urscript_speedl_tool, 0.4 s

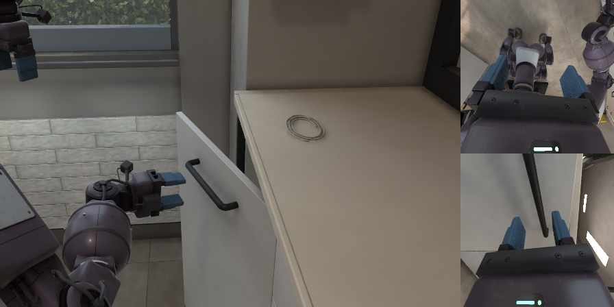R -116 580 895, 88 12 45, 12 -99 2, 49. L -459 308 944, 0 100 0, 78 0 -62, 94. Camera 1372, 1 47 88, 100 -1 0

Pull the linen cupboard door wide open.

speedl(in_tool([0.007, -0.002, 0.001, -0.03, -0.01, -0.04]), a=5) # right
rq_move(121) # right
speedl(in_tool([0.000, 0.000, 0.000, 0.00, 0.00, 0.00]), a=5) # left
rq_move(0) # left
